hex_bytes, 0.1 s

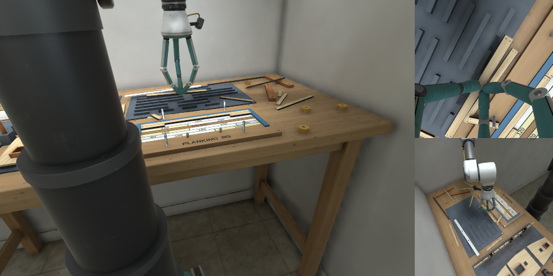R -87 176 617, -4 100 6, 22 6 -97, 2, tips 0 -12 199, 3 3 199, -5 3 199. Base. Camera 1070, -3 49 87, 100 6 0

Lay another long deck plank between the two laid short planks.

86792A7F48127F4801F59800800800800800800800800800800800800
